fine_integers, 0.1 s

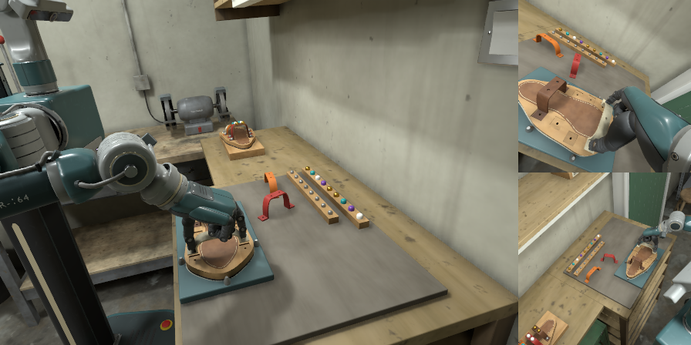R 467 -309 79, -4 17 -98, 97 23 0, 54, tips 15 0 125, 15 93 126, 6 45 63, -10 43 56, -22 42 51. Base. Camera 560 -780 415, -1 91 -41, 100 -2 -8
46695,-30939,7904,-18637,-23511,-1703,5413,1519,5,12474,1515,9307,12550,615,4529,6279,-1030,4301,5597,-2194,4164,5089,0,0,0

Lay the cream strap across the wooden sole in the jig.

46706,-30940,6899,-18623,-23473,-1695,3924,1513,763,12551,1477,8530,12591,617,4537,6281,-1067,4248,5572,-2149,4165,5079,-6,-21,2
